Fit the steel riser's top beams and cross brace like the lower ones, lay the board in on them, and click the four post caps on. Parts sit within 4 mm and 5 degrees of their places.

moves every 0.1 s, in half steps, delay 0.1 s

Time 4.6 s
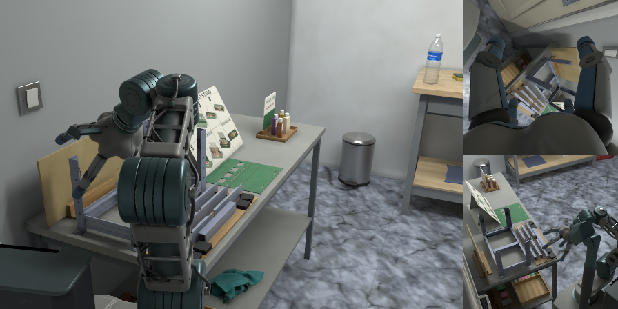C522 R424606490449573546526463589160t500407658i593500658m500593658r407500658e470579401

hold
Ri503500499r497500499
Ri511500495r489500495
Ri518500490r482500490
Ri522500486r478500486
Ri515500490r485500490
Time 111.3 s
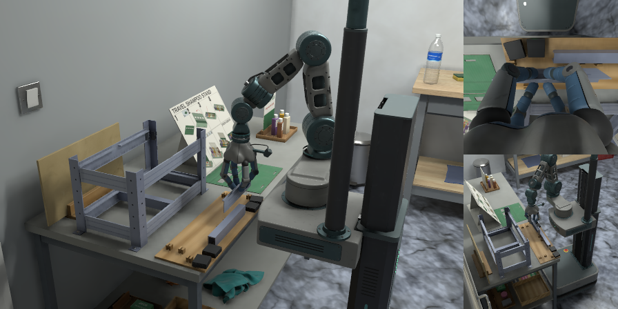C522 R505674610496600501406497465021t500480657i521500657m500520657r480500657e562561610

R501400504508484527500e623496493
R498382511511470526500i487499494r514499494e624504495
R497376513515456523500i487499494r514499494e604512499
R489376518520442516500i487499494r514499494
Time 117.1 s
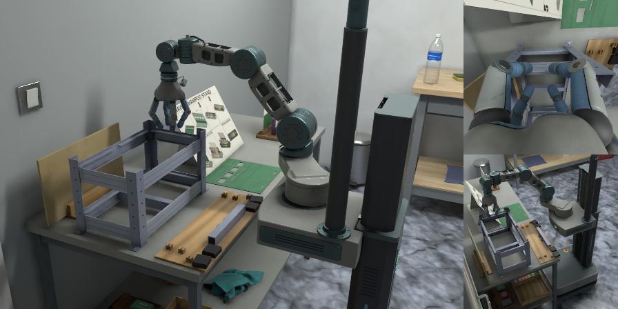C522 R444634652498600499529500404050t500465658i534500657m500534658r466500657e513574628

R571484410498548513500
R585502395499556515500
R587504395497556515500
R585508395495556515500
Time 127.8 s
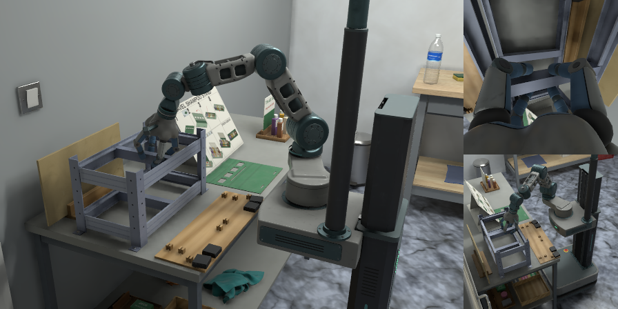C522 R434650605468593515470474592051t500465657i535500657m500535657r465500657e524571604

R500482500
R500462500
R494426501502496500500
R487400507504490499500
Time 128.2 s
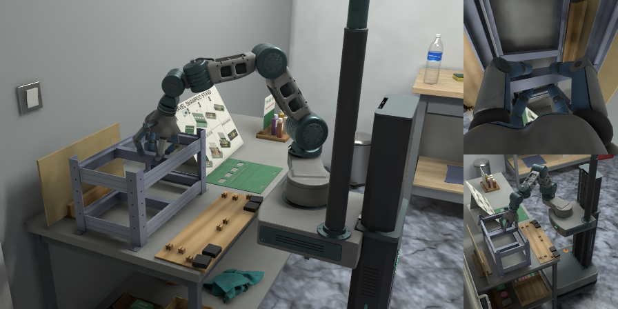C522 R434644605468593515469474592050t500465657i535500657m500535657r465500657e524570605

R463398518510468498500t500500501i500500501
R437412529518448496500
R426426536522436496500
R438434537522436498500
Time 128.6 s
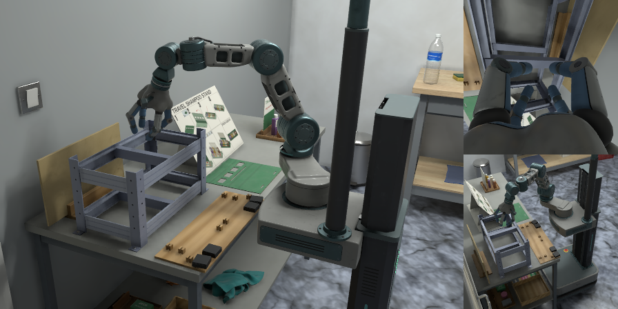C522 R425624609465593514445468577051t500465658i535500658m500535657r465500657e516568605

R495446534520446498500
R556460525518460498500
R600484512514476499500
R603506504510486500500
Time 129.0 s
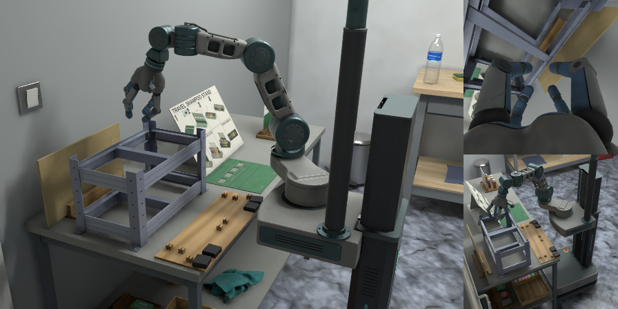C522 R427613615462591513422460548050t500465658i535500658m500535657r465500657e525564608

R525520501513478495500
R431524504519462492500
R373528506520454490500
R367522507521454492500e370544482
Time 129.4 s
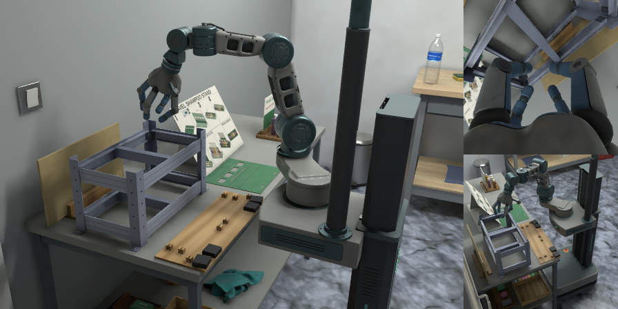C522 R427618616462591515412459526050t500465658i535500658m500535657r465500657e518566607

R371514508519456494500
R367516507519458494500
R365518507520458496500
R371518506520458496500
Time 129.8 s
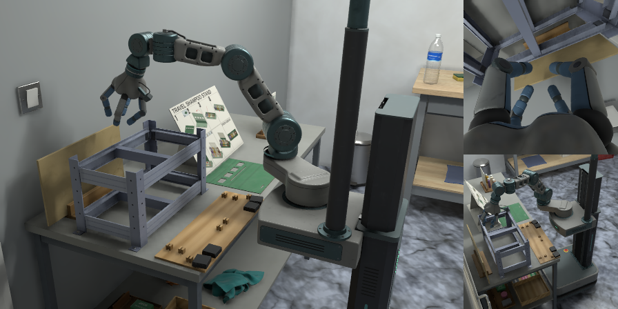C522 R399621618463592515407464491050t500465658i535500658m500535657r465500657e489576602

R383524507518462496500
R391536504516466497500
R427542503512478500500e428556478
R468538502506490501500
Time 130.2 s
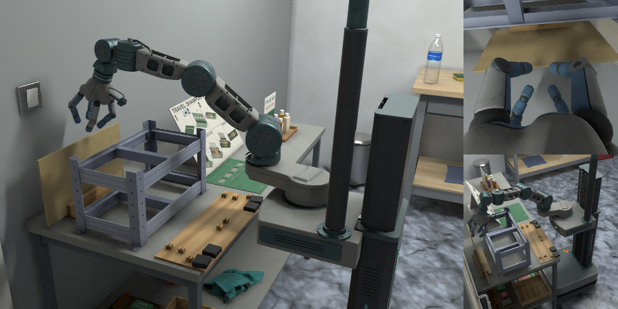C522 R375629619462591516413471461050t500465658i535500658m500535657r465500657e467588595

R493522504
R496508503
R495504497500500502500
hold
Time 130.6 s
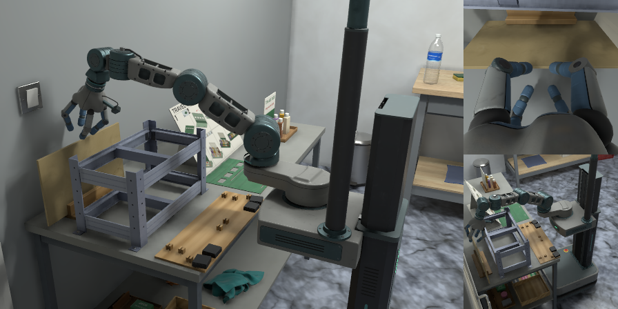C522 R374632619462591516413471460050t500465658i535500658m500535657r465500657e466590596

hold
hold
hold
hold
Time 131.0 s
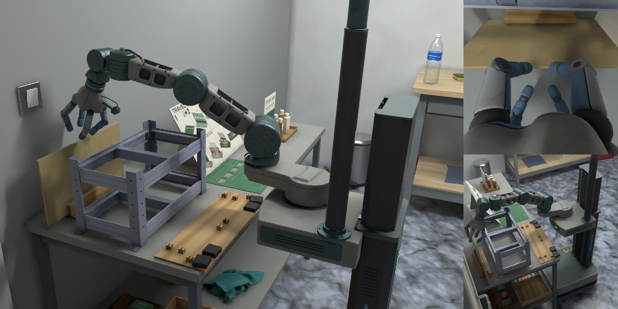C522 R374632619461591516413470460050t500465658i535500658m500535657r465500657e467590597

R500512502
R500524500
R500538500
R502544498
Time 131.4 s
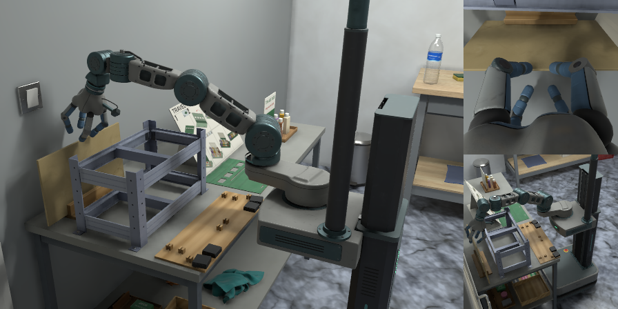C522 R374635619461591516413470460050t500465658i535500658m500535657r465500657e468591598

R502540498
R500528500
R500516500
hold
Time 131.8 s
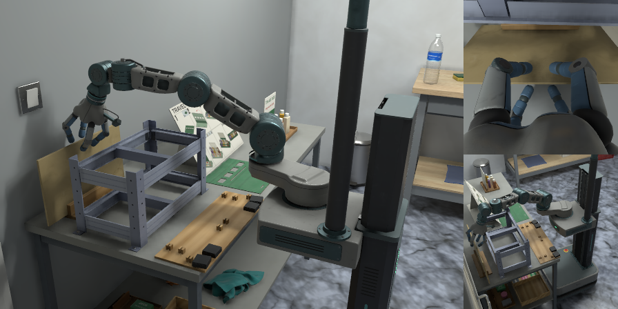C522 R374643619461591516413470460050t500465658i535500658m500535657r465500657e469592600

R500502502
hold
hold
hold
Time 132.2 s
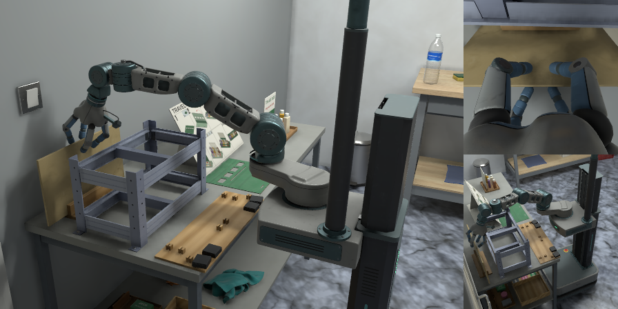C522 R374643619461591516413470460050t500465658i535500658m500535657r465500657e469592601

Rt500506500i494500500m500496501r504500501
Rm500496501
Rt500506499i494500499m500495500r504500500
Rt500506500i494500500m500494500r505500500
Rt500505500i494500500m500494500r506500500
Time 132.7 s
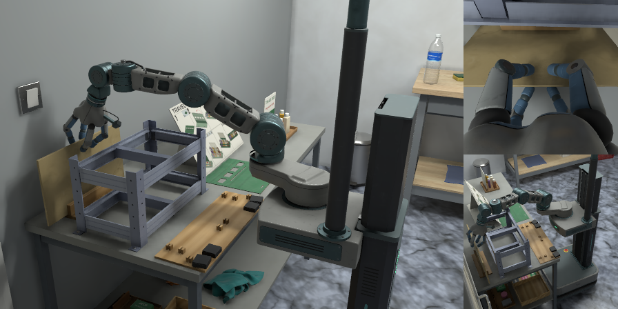C522 R374643619461591516413470460040t500472657i529500657m500531658r469500658e469592601

Rt500505500i495500500m500494500
Rt500505500i495500500m500494500r505500500
Rt500505500i495500500m500494500r506500500
Rt500505500i495500500m500494500
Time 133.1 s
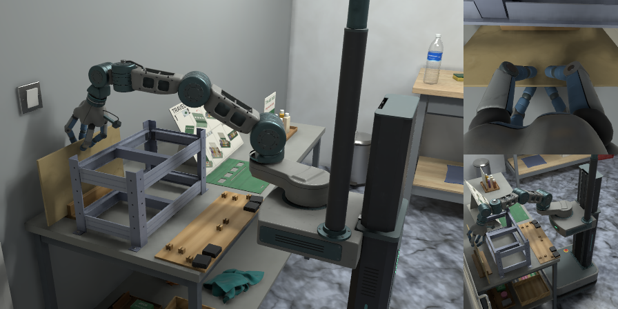C522 R374643619461591516413470460026t500478658i523500658m500523658r475500658e469592601

Rt500505500i495500500m500494500r506500500
Rt500501500i495500500m500498500r506500500
Rt500502499i498500499m500497498r502500499
Rt500505498i494500497m500492496r506500497
Rt500509496i489500494m500487493r511500494
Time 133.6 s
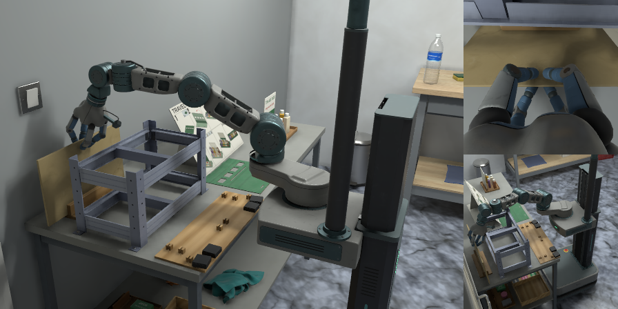C522 R374643619462591516413470460018t500482658i518500657m500519658r481500657e469592600

Rt500510495i486500493m500484493r514500493
Rm500485493
R498496500i488500494
R498484500
R498466500
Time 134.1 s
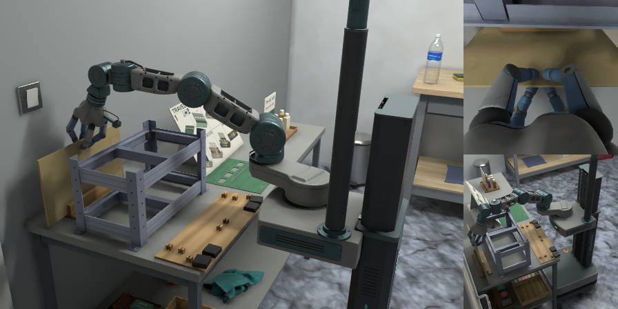C522 R374643619462591516413471460016t500483657i517500657m500518658r481500657e469592600

R500442500
R507422496
R521418492
R532418485502500502500
